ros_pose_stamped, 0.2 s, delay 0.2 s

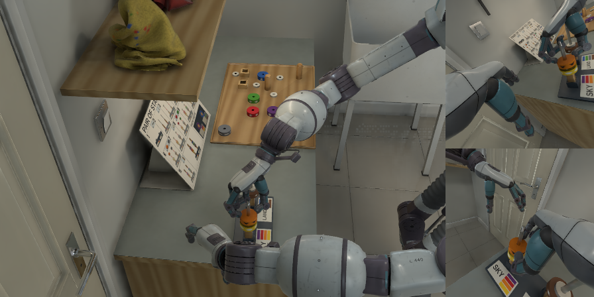R 684 317 130, -5 40 -92, 87 47 16, 24, tips 25 27 134, 25 88 136, 9 56 79. L 766 486 150, 18 -18 -97, -67 70 -26, 119, tips 22 14 152, 30 -130 154, 6 -130 154. Base. Camera 598 1230 1225, 12 -73 -67, -99 -13 -4
right_pose: {position: {x: 0.6844, y: 0.3171, z: 0.1295}, orientation: {x: -0.486, y: -0.850, z: -0.163, w: 0.123}}
right_gripper: {position: 0.0242}
right_thumb: {thumb_x: 0.0246, thumb_y: 0.0274, thumb_z: 0.1335}
right_index: {index_x: 0.0252, index_y: 0.0880, index_z: 0.1355}
right_middle: {middle_x: 0.0090, middle_y: 0.0561, middle_z: 0.0787}
left_pose: {position: {x: 0.7660, y: 0.4859, z: 0.1498}, orientation: {x: -0.367, y: 0.921, z: -0.119, w: 0.048}}
left_gripper: {position: 0.1190}
left_thumb: {thumb_x: 0.0216, thumb_y: 0.0136, thumb_z: 0.1519}
left_index: {index_x: 0.0299, index_y: -0.1296, index_z: 0.1536}
left_middle: {middle_x: 0.0058, middle_y: -0.1302, middle_z: 0.1545}
base: {forward: 0.0000, left: 0.0000, turn_left: 0.000}

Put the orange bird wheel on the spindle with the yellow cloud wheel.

right_pose: {position: {x: 0.6839, y: 0.3163, z: 0.1287}, orientation: {x: -0.487, y: -0.850, z: -0.163, w: 0.123}}
right_gripper: {position: 0.0223}
right_index: {index_x: 0.0252, index_y: 0.0875, index_z: 0.1355}
right_middle: {middle_x: 0.0089, middle_y: 0.0561, middle_z: 0.0786}
left_pose: {position: {x: 0.7659, y: 0.4859, z: 0.1493}, orientation: {x: -0.367, y: 0.921, z: -0.119, w: 0.048}}
left_middle: {middle_x: 0.0058, middle_y: -0.1301, middle_z: 0.1545}
base: {forward: 0.0002, left: 0.0002, turn_left: 0.000}
